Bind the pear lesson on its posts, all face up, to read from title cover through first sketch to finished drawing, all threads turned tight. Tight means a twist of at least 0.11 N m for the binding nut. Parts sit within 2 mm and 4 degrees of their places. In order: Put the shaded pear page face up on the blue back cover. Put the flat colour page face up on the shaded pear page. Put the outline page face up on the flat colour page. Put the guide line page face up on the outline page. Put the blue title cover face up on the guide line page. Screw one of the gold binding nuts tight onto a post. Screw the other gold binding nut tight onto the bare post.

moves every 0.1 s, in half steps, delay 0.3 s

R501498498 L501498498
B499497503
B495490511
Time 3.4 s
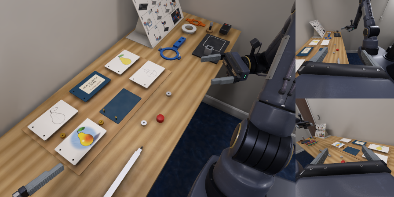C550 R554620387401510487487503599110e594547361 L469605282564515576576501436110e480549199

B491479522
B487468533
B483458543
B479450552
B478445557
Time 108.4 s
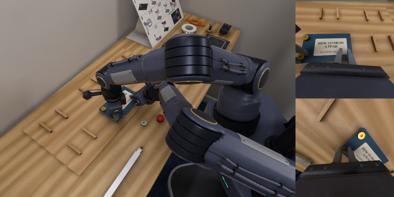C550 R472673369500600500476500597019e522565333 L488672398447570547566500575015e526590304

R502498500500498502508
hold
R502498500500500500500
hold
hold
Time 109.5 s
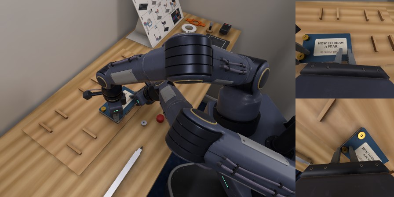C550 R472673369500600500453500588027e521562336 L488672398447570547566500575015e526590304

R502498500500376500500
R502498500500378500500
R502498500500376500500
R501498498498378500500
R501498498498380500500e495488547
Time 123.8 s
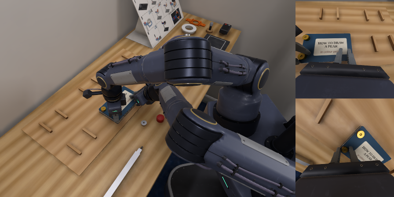C550 R472673369500600500478500598036e522566332 L488672398447570547566500575015e526590304

R501474498 L504484499
R499450496500500502534 L507468496500500500540
R498430492 L516456490500500500540
R494416485 L532452478500500500540
R488406478 L550452467500500500540
R487416479 L562456460500500500528
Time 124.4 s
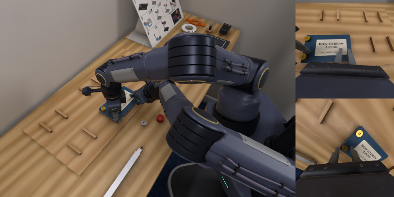C550 R472666368500600500478500598036e526561332 L489668398447571547566500575015e526586302

R491440482 L566458457
R495464489 L558464461
R499484494 L542474471
Re496508493 L527486483
L513494493
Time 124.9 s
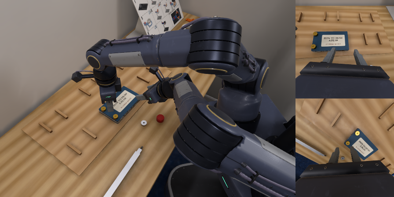C550 R469647364500600500478500598046e533554331 L502656388447570547566500575060e529573294

hold
hold
hold
hold
hold
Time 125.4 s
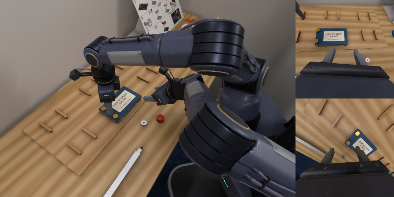C550 R468646364500600500478500598070e532555330 L507654385447571547566500575060e529571292

hold
hold
hold
hold
hold
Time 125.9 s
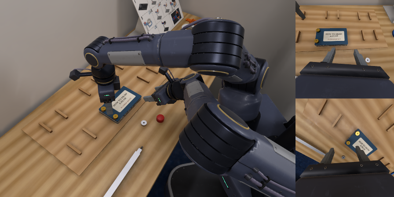C550 R468646364500600500478500598070e532555330 L507654385447571547566500575060e529571292

hold
hold
hold
hold
hold
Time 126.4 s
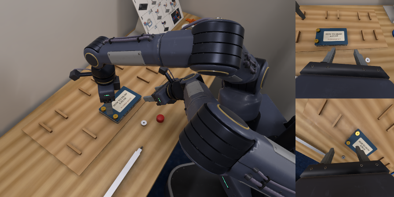C550 R468646364500600500478500598070e532555330 L507654385447571547566500575060e529571292

done
